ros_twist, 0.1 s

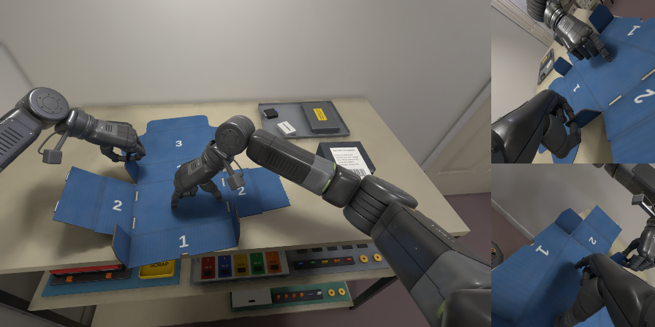R 479 19 13, 1 1 -100, 0 100 1, 71, tips 17 -13 122, 15 101 125, 6 44 75, -10 40 66, -22 39 59. L 627 175 50, 21 0 -98, -1 100 0, 0, tips 17 -35 107, 19 -52 108, 6 -44 74, -10 -40 66, -21 -39 59. Base. Head -13 42. Camera 118 -18 526, 67 -16 -73, -22 -98 2

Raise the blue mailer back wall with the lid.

right_twist: {linear: {x: 0.000, y: 0.000, z: 0.000}, angular: {x: 0.00, y: 0.00, z: 0.00}}
right_gripper: {position: 0.056}
right_thumb: {thumb_x: 0.000, thumb_y: 0.000, thumb_z: 0.000}
right_index: {index_x: 0.000, index_y: 0.000, index_z: 0.000}
right_middle: {middle_x: 0.000, middle_y: 0.000, middle_z: 0.000}
right_ring: {ring_x: 0.000, ring_y: 0.000, ring_z: 0.000}
right_little: {little_x: 0.000, little_y: 0.000, little_z: 0.000}
left_twist: {linear: {x: 0.000, y: 0.000, z: 0.000}, angular: {x: 0.00, y: 0.00, z: 0.00}}
left_gripper: {position: 0.001}
left_thumb: {thumb_x: 0.010, thumb_y: -0.083, thumb_z: -0.064}
left_index: {index_x: 0.020, index_y: 0.069, index_z: -0.067}
left_middle: {middle_x: 0.000, middle_y: 0.000, middle_z: -0.010}
left_ring: {ring_x: 0.000, ring_y: 0.000, ring_z: -0.010}
left_little: {little_x: 0.005, little_y: 0.000, little_z: -0.011}
cmd_vel: {linear: {x: 0.000, y: 0.000}, angular: {z: 0.00}}
head: {pan: 0.00, tilt: 0.00}
